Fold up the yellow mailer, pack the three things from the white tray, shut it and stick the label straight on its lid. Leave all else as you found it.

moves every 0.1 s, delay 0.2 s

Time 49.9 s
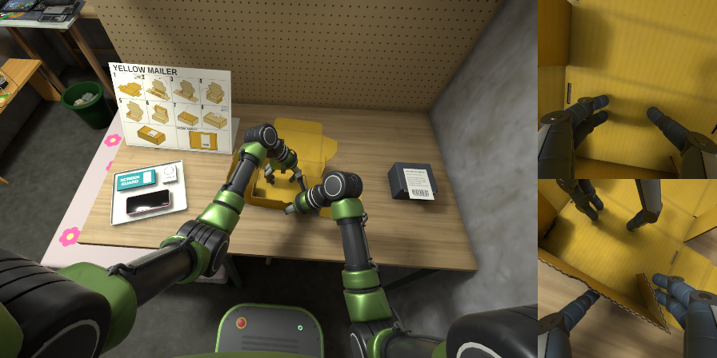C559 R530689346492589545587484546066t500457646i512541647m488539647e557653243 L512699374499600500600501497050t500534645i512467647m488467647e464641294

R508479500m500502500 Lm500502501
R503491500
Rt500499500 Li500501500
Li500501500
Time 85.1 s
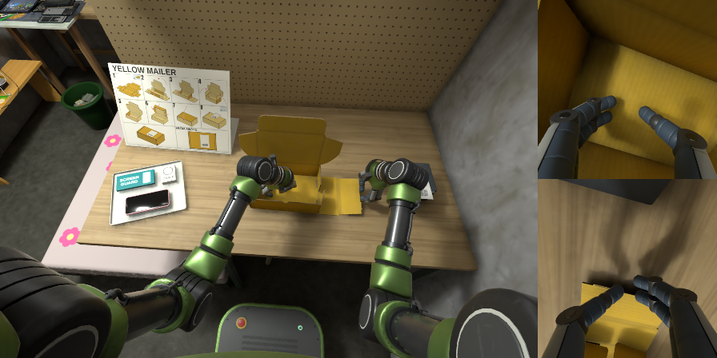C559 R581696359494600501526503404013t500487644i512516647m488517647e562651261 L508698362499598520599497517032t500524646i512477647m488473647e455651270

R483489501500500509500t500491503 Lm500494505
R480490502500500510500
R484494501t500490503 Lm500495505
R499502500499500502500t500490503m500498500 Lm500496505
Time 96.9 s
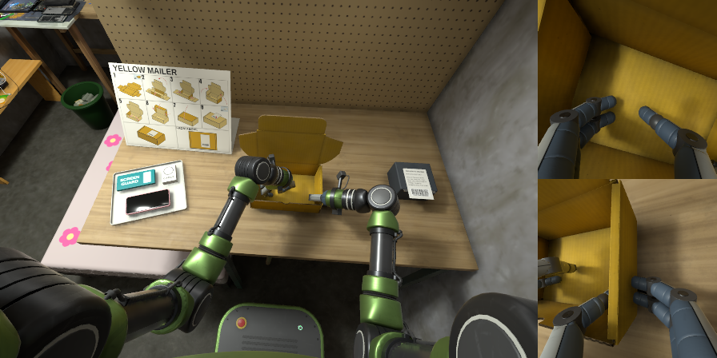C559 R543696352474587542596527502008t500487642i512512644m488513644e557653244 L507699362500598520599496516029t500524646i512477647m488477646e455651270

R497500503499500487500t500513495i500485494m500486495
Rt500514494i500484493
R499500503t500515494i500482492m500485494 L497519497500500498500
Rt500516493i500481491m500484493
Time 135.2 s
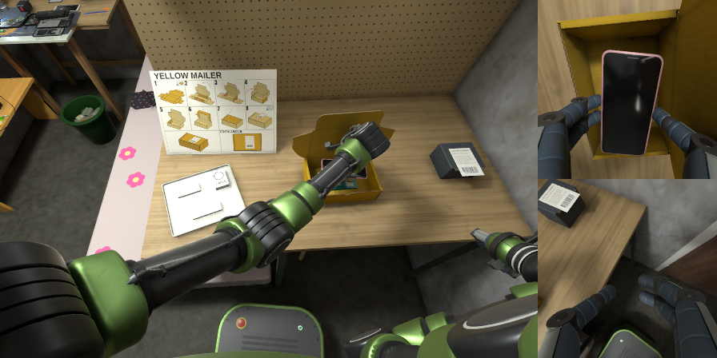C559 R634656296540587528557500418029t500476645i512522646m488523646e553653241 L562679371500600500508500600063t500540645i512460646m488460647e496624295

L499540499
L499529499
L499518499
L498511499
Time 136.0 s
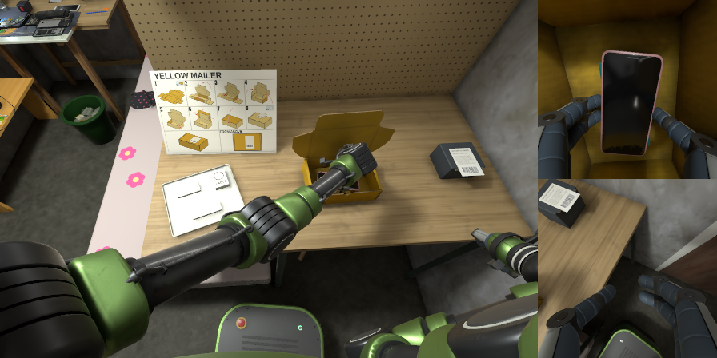C559 R634656296540587528557500418029t500476645i512522646m488523646e553653241 L562698371500600500508500600063t500540645i512460646m488460647e498621297

L499500499t500490499i500509499m500509499
Lt500496500i500503500m500503500
Lt500501500i500499500m500499500
Lt500502500i500498500m500498500
Lt500503500i500497500m500497500
Lt500504500i500496500m500496500
Lt500504500i500496500m500496500
hold
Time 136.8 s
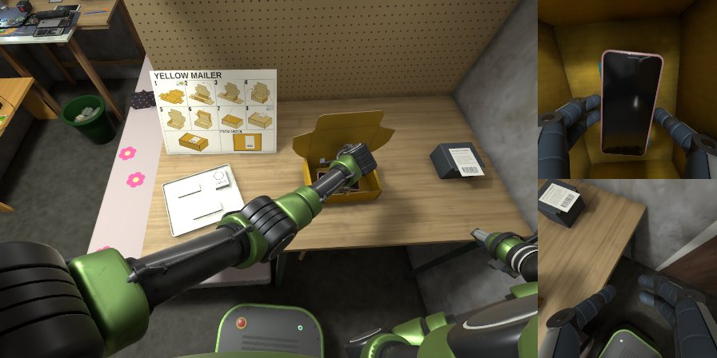C559 R634656297540587528557500418029t500476645i512522646m488523646e553653241 L562698371500600500508500600070t500544645i512457647m488457647e498621297

Lm500499500
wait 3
L499496499
L499484499
L498469498500498499500
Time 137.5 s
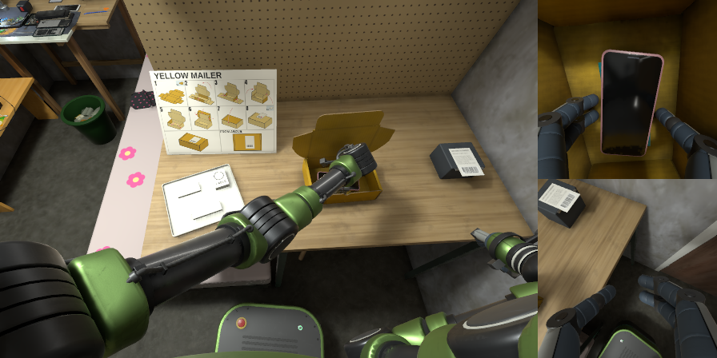C559 R634656296540587528557500418029t500476645i512522646m488523646e553653241 L561698371500600500508500600075t500546645i512455646m488455647e498621297

L496453493500492500500
L492443487499483499500
L490446484498471495500
L487457483496462489500
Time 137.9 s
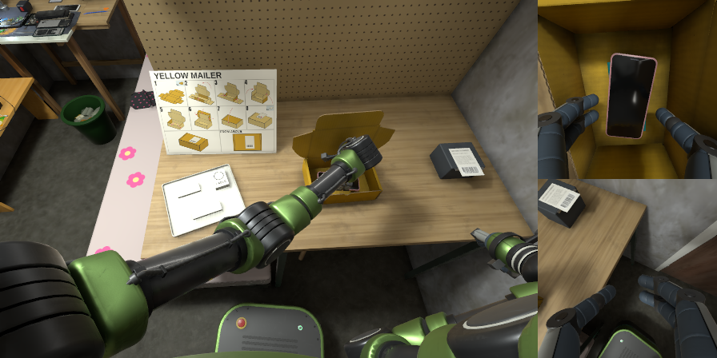C559 R634656296540587528557500418029t500476645i512522646m488523646e553653241 L561685369501600500499500600075t500547645i512454646m488455647e496625294

L487469486496456485500
L487478489496454483500
L487484491496454482500
L486489491496454482500
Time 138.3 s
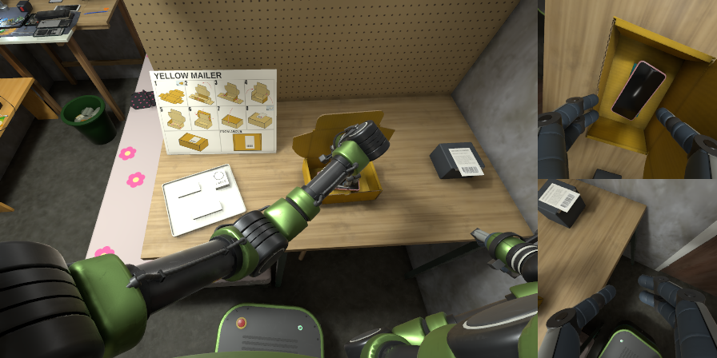C559 R634656297540587528557500418029t500476645i512522646m488523646e553653241 L557672365517599500454508588075t500547645i512454646m488455647e492629291

L486492491496454481500
L486495491496455480500
L487497492496455479500
L488497493496456479500
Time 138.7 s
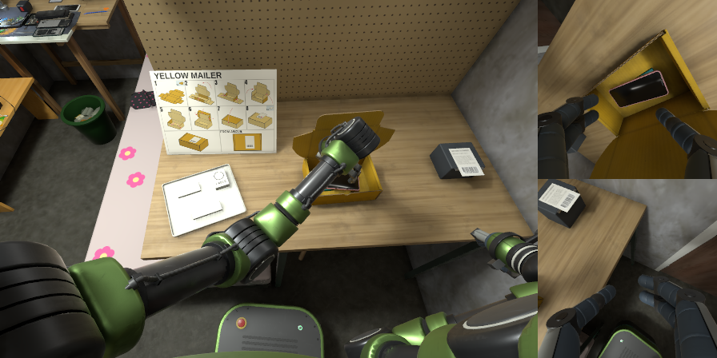C559 R635656297540587528557500418029t500476645i512522646m488523646e553653241 L553669362537592511418526551075t500547645i512454646m488455647e487634289

L488498494496456478500
L489499494495456478500
L489500493494456478500
L490500493492457477500
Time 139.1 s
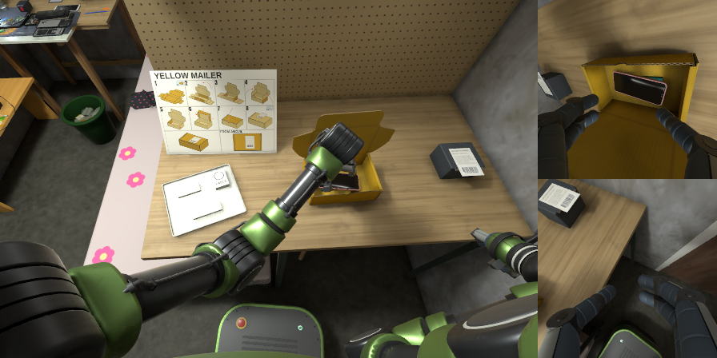C559 R635656297540587528557500418029t500476645i512522646m488523646e553653241 L550668360548583528413548509075t500547645i512454646m488455647e482638285

L490500494491457478500
L490499495489456479500
L489499495487456481500
L488500495485456483500
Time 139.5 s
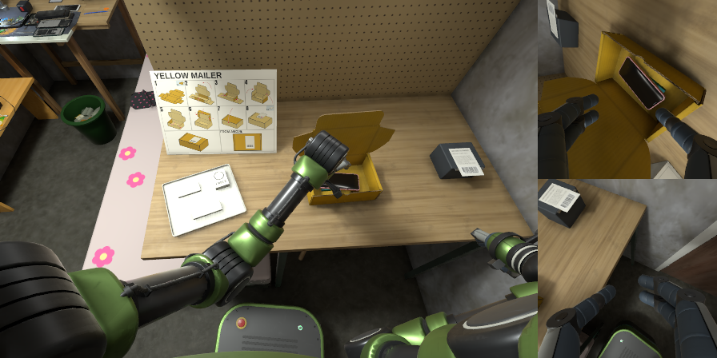C559 R635656297540587528557500418029t500476645i512522646m488523646e553653241 L547668359548573549441568457075t500547645i512454646m488455647e475643280

L488500494483456484500
L489499494481457486500
L488499494480457487500
L486498494479457489500
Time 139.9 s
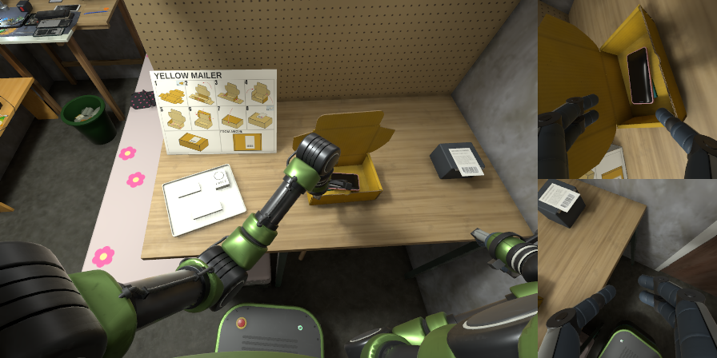C559 R635656297540587528557500418029t500476645i512522646m488523646e553653241 L543668357534575557487564424075t500547645i512454646m488455647e472645279

L485498495478456491500
L484498496478456492500
L482498497478456493500
L480499497478456494500
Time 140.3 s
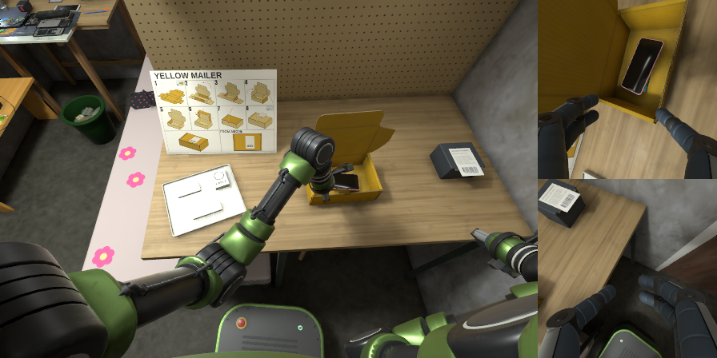C559 R635656297540587528557500418029t500476645i512522646m488523646e553653241 L538668356515586549536542417075t500547645i512454646m488455647e472644281

L478499498477456495500
L476499499478456495500
L472499501479456495500
L468499502479455495500
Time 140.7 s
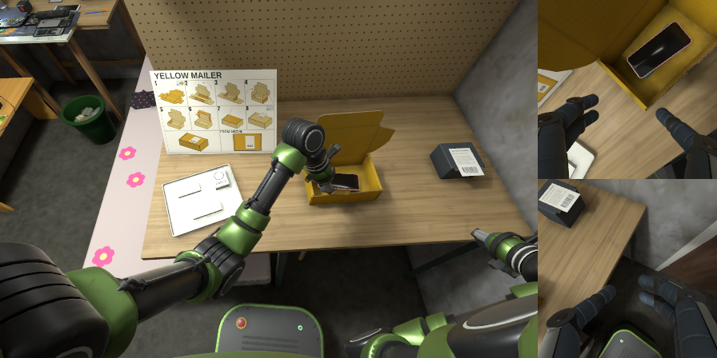C559 R635656297540587528557500418029t500476645i512522646m488523646e553653241 L532668355501595531573520435075t500547645i512454646m488455647e471643283

L462500504480455496500
L455500506480455496500
L444500509482458496500
L434500512484462496500
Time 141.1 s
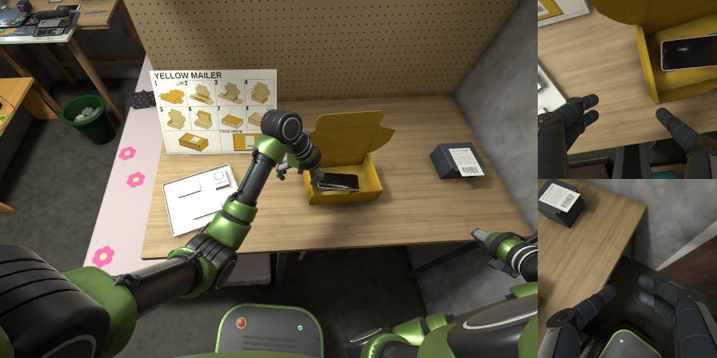C559 R635656297540587528557500418029t500476645i512522646m488523646e553653241 L518668356497600502599504486075t500547645i512454646m488455647e465644286

L427501518490471497500
L425501523496479499500
L424503525502487501500
L424505525505491502500
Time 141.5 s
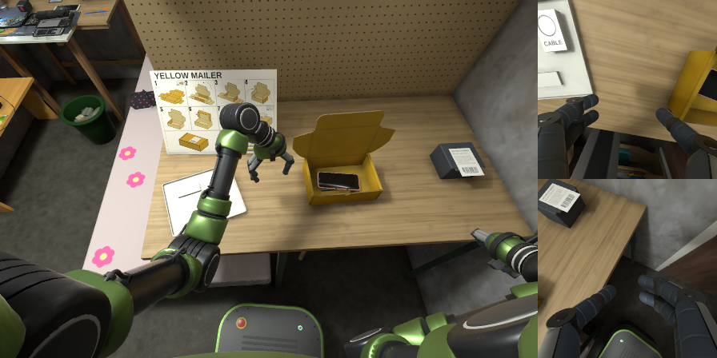C559 R635656297540587528557500418029t500476645i512522646m488523646e554653241 L498668360503599488598500522075t500547645i512454646m488455647e458645286

L425510523507494502500
L428515520508495503500
L439518515507496503500
L453517510506497503500
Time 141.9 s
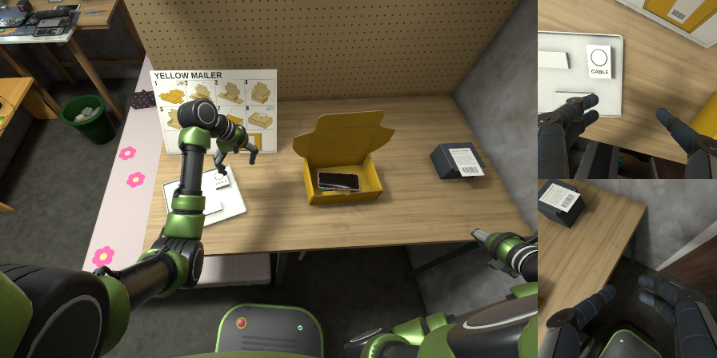C559 R635656296540587528557500418029t500476645i512522646m488523646e554653241 L472671369503600493594499533075t500547645i512454646m488455647e450645286

L472511505
hold
L496501500
hold
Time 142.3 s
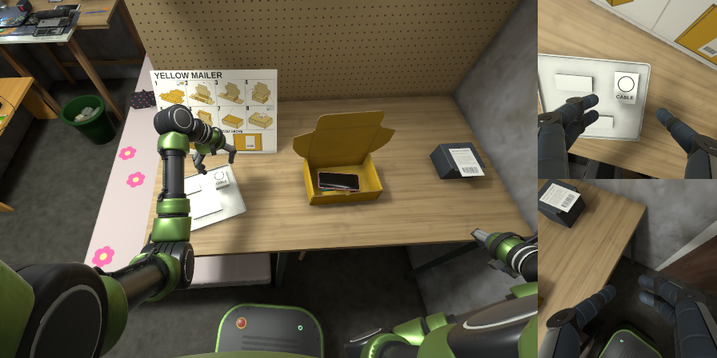C559 R635656297540587528557500418029t500476645i512522646m488523646e554653241 L457676373501600500593500536075t500547645i512454646m488455647e445646284

hold
hold
L499522500500499500500t500494500i500505500m500505500
L498544501
L498554500i500505500m500505500
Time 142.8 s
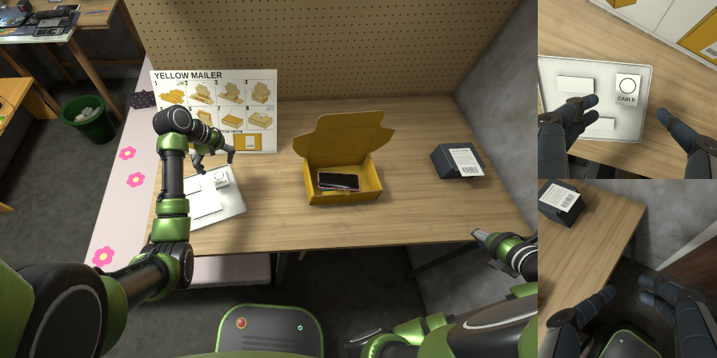C559 R635656297540587528557500418029t500476645i512522646m488523646e554653241 L457677373500600500593500536075t500546645i512454646m488455647e445646284

L498548500t500496500i500505500m500505500
L499535499t500494500i500505500m500504500
L499524499t500498500i500503500
L500513499t500494500i500504500m500504500
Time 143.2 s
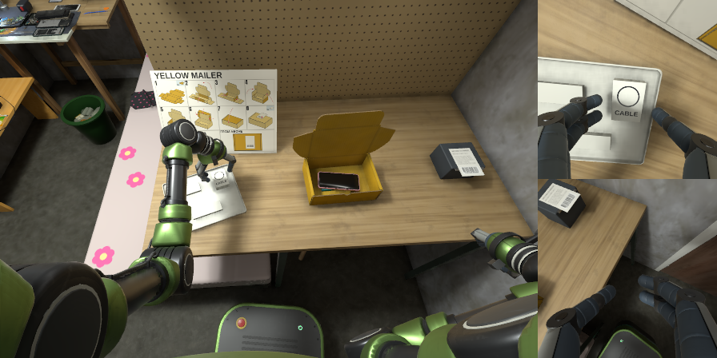C559 R635656297540587528557500418029t500476645i512522646m488523646e554653241 L456692373500600499593500537064t500541645i512460646m488460647e445647282

Lt500501500i500501500m500501500
L500501499i500499500
Li500499500m500499500
hold
